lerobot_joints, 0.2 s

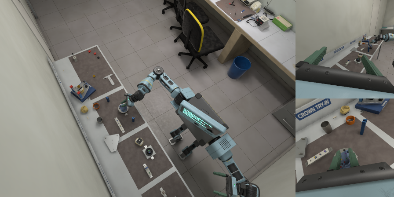R joints 148 91 -113 120 -129 66 60, 523 -526 953, 68 -30 -67, -40 -92 1, 24. L joints 33 73 64 118 -51 70 -26, 345 385 1273, 67 -74 -7, -71 -62 -33, 110. Torso joints 342. Base. Camera 780 183 2513, -28 -36 -89, -84 54 4
{"right_j1.pos": 148.5, "right_j2.pos": 91.0, "right_j3.pos": -113.1, "right_j4.pos": 119.7, "right_j5.pos": -128.6, "right_j6.pos": 66.1, "right_j7.pos": 59.7, "right_grip.pos": 22, "left_j1.pos": 33.1, "left_j2.pos": 73.2, "left_j3.pos": 64.4, "left_j4.pos": 118.3, "left_j5.pos": -51.4, "left_j6.pos": 70.0, "left_j7.pos": -26.2, "left_grip.pos": 100, "t1.pos": 342.1, "forward.pos": 0.0, "left.pos": 0.0, "turn_left.pos": 0.0}

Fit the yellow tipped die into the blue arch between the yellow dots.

{"right_j1.pos": 147.2, "right_j2.pos": 84.1, "right_j3.pos": -112.7, "right_j4.pos": 119.5, "right_j5.pos": -131.6, "right_j6.pos": 73.6, "right_j7.pos": 72.0, "right_grip.pos": 22, "left_j1.pos": 33.1, "left_j2.pos": 73.2, "left_j3.pos": 64.4, "left_j4.pos": 118.3, "left_j5.pos": -51.4, "left_j6.pos": 70.0, "left_j7.pos": -26.2, "left_grip.pos": 100, "t1.pos": 342.1, "forward.pos": -0.2, "left.pos": 0.0, "turn_left.pos": 0.0}
